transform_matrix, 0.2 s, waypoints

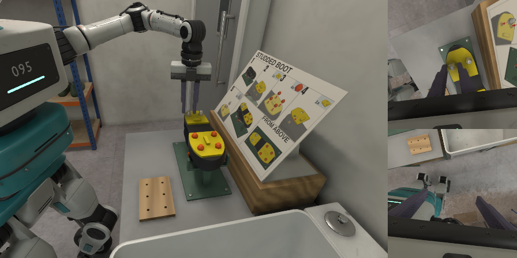R 236 -229 446, 0 0 -100, 0 -100 0, 128. L 474 278 189, 0 0 -100, 99 15 0, 27. Base. Camera 549 -387 536, -7 84 -54, 99 12 6
right matrix: 1.000 -0.001 -0.001 0.236 -0.001 -1.000 0.000 -0.229 -0.001 0.000 -1.000 0.446; gripper: 0.128
left matrix: -0.149 0.989 0.005 0.474 0.989 0.149 0.001 0.278 0.000 0.005 -1.000 0.189; gripper: 0.027
base: 0.000 0.000 0.000

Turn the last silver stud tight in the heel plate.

right matrix: 1.000 0.000 0.000 0.236 0.000 -1.000 0.000 -0.229 0.000 0.000 -1.000 0.447
left matrix: -0.582 0.813 0.002 0.474 0.813 0.582 -0.005 0.278 -0.005 -0.002 -1.000 0.190
